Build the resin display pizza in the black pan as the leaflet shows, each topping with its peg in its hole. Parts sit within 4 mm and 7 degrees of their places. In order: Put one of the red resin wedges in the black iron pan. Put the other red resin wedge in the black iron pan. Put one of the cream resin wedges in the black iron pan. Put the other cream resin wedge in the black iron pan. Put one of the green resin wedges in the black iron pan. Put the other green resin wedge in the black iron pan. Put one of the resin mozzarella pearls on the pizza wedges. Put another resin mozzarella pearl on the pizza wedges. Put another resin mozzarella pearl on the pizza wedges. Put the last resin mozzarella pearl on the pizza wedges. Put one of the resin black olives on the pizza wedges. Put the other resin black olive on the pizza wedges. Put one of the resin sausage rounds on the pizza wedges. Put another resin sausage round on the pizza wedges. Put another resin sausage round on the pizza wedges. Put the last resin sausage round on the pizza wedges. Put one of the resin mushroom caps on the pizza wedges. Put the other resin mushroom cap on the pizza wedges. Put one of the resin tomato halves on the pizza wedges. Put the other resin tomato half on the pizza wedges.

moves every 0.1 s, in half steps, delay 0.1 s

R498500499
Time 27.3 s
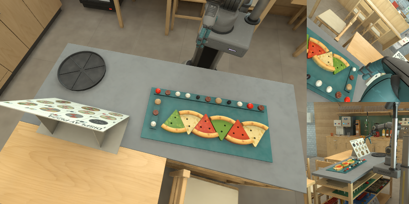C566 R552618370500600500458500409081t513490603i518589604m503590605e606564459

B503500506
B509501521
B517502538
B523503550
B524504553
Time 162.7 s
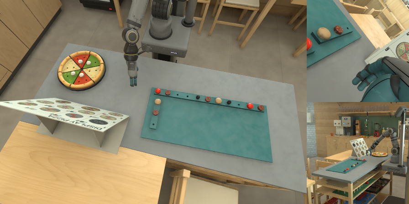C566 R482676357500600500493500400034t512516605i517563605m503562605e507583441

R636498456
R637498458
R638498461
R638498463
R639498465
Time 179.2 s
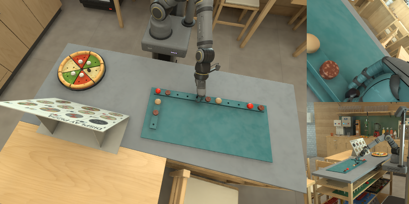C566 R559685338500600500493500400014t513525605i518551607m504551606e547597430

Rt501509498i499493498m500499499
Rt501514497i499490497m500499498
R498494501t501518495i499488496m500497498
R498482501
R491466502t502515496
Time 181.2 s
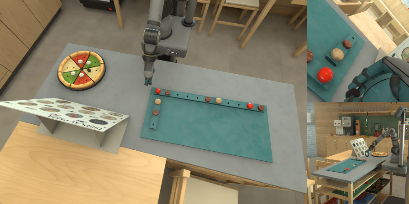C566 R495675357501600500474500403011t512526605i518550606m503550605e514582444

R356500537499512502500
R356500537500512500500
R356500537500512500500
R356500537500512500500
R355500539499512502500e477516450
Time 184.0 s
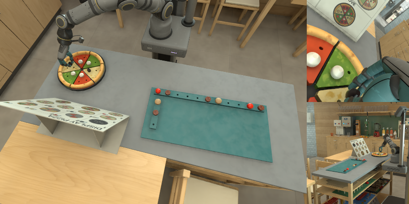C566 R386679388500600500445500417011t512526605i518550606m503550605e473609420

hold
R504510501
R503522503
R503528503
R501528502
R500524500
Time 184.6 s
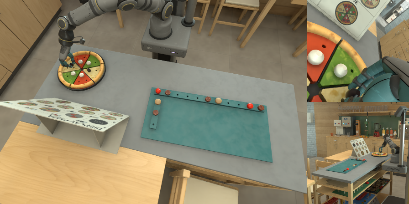C566 R387682388500600500445500417011t512526605i518550606m503550605e472609420

R501520498
hold
hold
hold
hold
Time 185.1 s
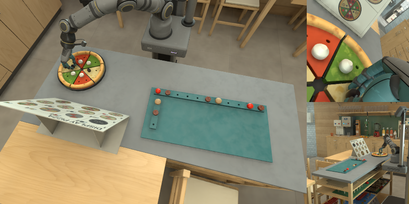C566 R387685388500600500445500417011t512526605i518549606m503549605e471610420

Rt501508498i499494498m500498499
Rt501500500i500499500m500499500
R501498498t500499500i500501500m500501500
Rt500499500i500502500m500502500
R500490500t500498500i500502500m500503500
R500480500t500498500i500503500m500503500
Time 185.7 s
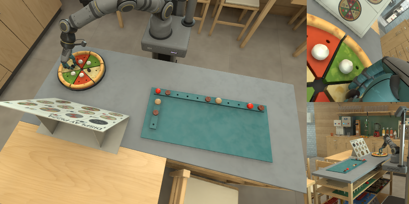C566 R387685388500600500445500417015t512523605i518551606m503551605e472610420

R500464500t500493499i500509499m500508500
R504452499t501489499i500514499m500513500
R525452493t501490499i500514499m500513500
R551462483i500509500
R583474474t500497500e570448495
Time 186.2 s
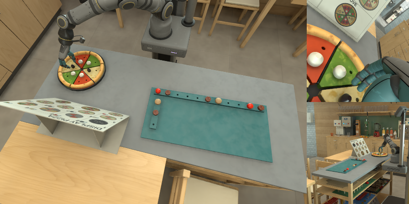C566 R388679388500600500445500417037t513514604i518564605m503563605e474607421

R610488465
R626496461m501501500
R633498459
R634500460
R634500460
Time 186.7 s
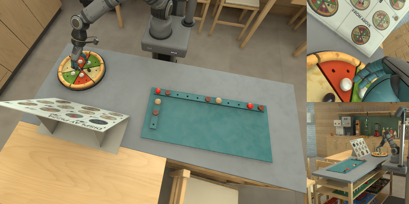C566 R409675381499600500444499417044t512511604i518568605m504567605e490595422

R634500460
R634500460
R634500460
R635500458501500498500e559478540
R633500457
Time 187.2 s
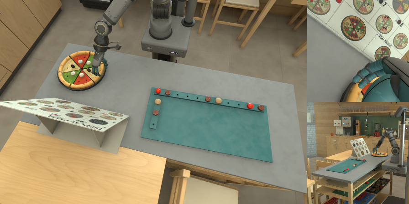C566 R437675372499600500444500417044t512511604i518568605m504567605e505586431

R633500457
R633500457
R635500458
R635500458e593512502
R635500458
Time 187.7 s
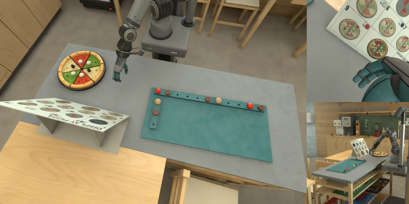C566 R465675363500600500444500417044t512511604i518568605m504567605e518584436

R636498456
R638498456
R635498458
R635498458
R633502459
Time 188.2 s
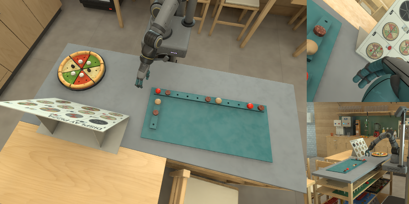C566 R495675353500600500444500417044t512511604i518568605m504567605e544592436

R628504460
R611510468
R586514475
R553514484
hold
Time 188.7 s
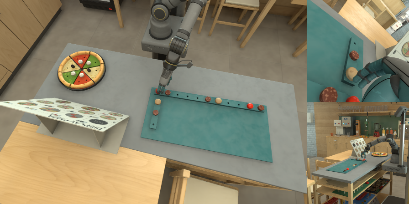C566 R518677346500600500444500417044t512511604i518568605m504567605e557601437

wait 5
R496498499
hold
hold
hold
R498514501t500503500i499497500m500497500
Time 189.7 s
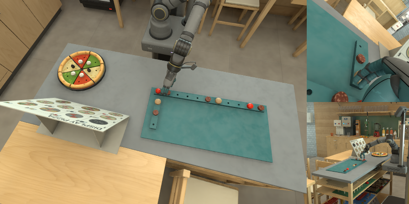C566 R521678345500600500444500417044t512511604i518568605m504567605e558602437

R498528501t500505500i499495500m500495500
R498538501t500505500i500495500
R498534501t500505500i500494500m500495500
R498528501t500504500i500494500m500495500
R498518499t500504500i500494500m500495500
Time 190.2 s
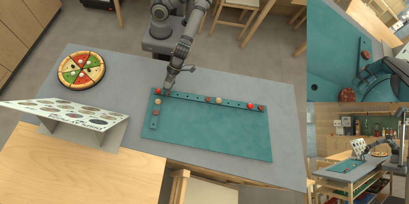C566 R520684345500600500444500417031t513517604i518560606m504561605e558603435

R498512499t500504500i500494500m500495500
Rt500504500i500494500m500495500
Rt500504500i500494500m500495500
Rt500499500i500499500m500495500
Ri500500499m500495500
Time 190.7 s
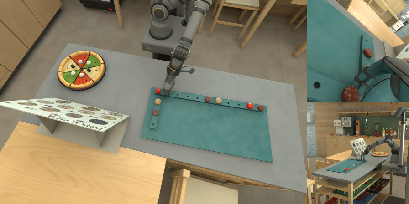C566 R520685345500600500444500417023t513518605i518555606m504554606e558604434

Rt500506499i500494498m500499499
R498494499t501512498i500491498m500499499
R500482500t501517496i499489497m500498498
R491464502t501513497i499491498e502496513
R480450503500502500500e499490516
R452448509500506500500
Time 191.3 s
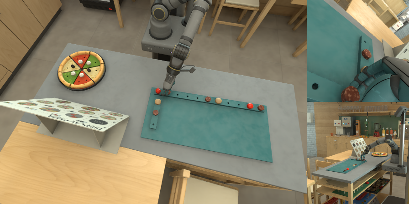C566 R520682345500600500444500417021t512520604i518554606m504554605e558603436

R417458513500512500500i500490497
R384474519500516500500
R367488522500518500500t502513497m500496499
R360494524500518500500i499490497
R359498526500518500500t502514497
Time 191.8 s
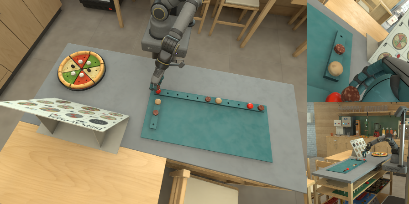C566 R501675349500600500437500422021t512520604i519554606m504554605e549597433

R357498525500518500500
R357500525500520500500
R359500526500520500500
R359500526499520502500e433496458
R360498524499518502500e431500457
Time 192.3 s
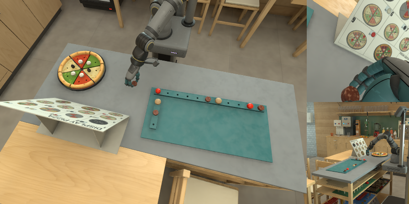C566 R472675354501600500427501432021t512521605i518554606m504554605e535593425

R360500524499518502500
R360500524500518500500
R357500525500520500500
R357498525500520500500
R357498525499520502500
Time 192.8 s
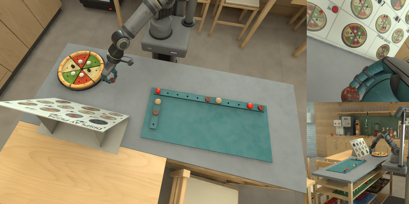C566 R446675359501600500419501441021t512521605i518554606m504554605e522594418

R359500526499518502500
R362504525499518502500e418540460
R377514523500516500500e423544463
R399524519500514500500e434544470
R432526514e451532482
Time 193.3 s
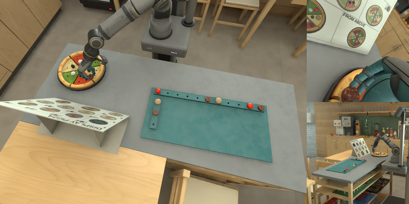C566 R417676365500600501412501452021t512521605i518554606m504554605e505601409

R463518506498506501500e474518490
Re490506497
Rt503514497
R500500500
hold
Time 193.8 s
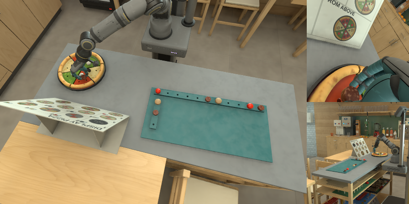C566 R408679366500600500410500456021t513521605i518554606m504553605e499605407

hold
hold
hold
R502498499
hold
hold
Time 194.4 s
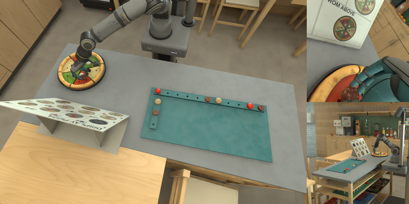C566 R408679366500600500410500456021t513520605i518554606m504553605e499605407

R500500500
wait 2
R500512500
R499524502
R499530502502498501500
R499526502
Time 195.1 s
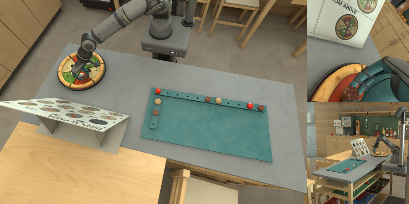C566 R408682366500600500410500456021t513520605i518554606m504553605e498605407

R500522500
R500520500
hold
R500508500
hold
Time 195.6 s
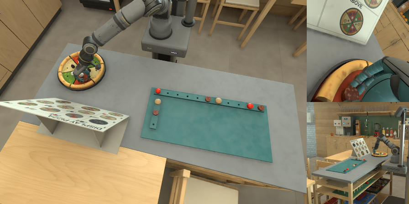C566 R408685366500600500410500456021t513520605i518554606m504553605e497606406

hold
R500500500t501511497i499492497m500498499
Rt500504499i500497499m500499499
R500498500t500499500i500501500m500501500
R500496500t500499500i500501500m500501500
R501490498t500498500i500502500m500502500
R501480498t500498500i500502500m500503500
R500464500t500495500i500507500m500506500
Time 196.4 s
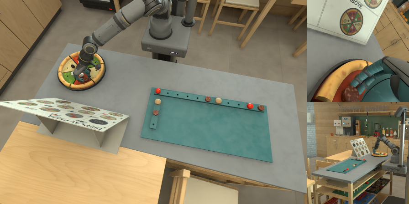C566 R408685366500600500410500455025t513518605i518556606m503555605e497606407

R502454499t500491500i500512500m500511500
R522452490t500494500i500510500
R549460475
R581474459i499501499
R605488447m500501500e586498491
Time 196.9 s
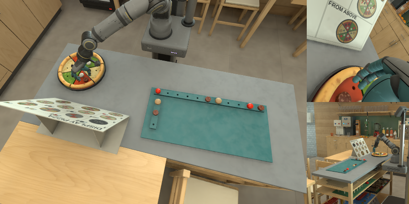C566 R412677365500600500411500455043t513511605i518567606m503566605e502604408

R619496441e596506492
R626498439e600514493
R628498437e599518497
R628500437e594524500
R628500437t500501500e589528503
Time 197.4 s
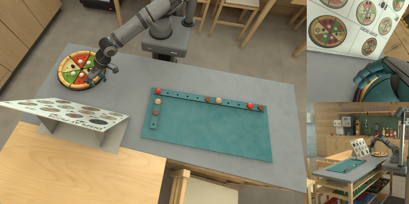C566 R438675351500600500410500456044t513511605i517567605m503567605e525605406

R627500437e584532504
R627500437e579536506
R628500437499500498500e573540507
R628500437e566542509
R628500437e558542507
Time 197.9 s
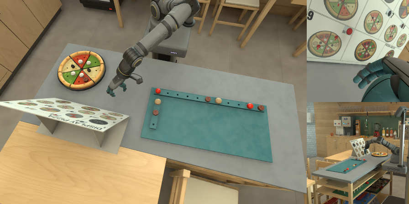C566 R462676339500600500410500456043t513511605i517567605m503567605e538611407

R627500437500500500500
R627500437
R627502437
R624504440
R607510448
